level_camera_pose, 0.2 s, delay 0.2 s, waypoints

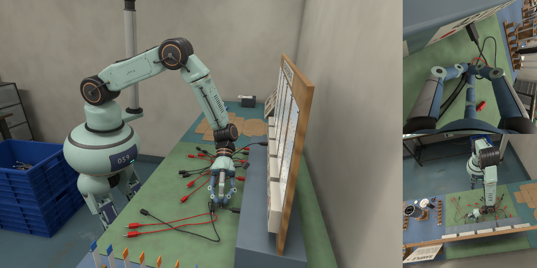R 64 518 621, -11 64 -76, -91 -38 -19, 4, tips 0 -12 146, 3 2 142, -11 9 146. Base. Camera 556, 0 40 92, 100 1 0
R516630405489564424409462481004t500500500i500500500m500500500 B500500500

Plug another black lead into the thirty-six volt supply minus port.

R516629407499562422413461471006t500522486i483491486m525480478 B499500500
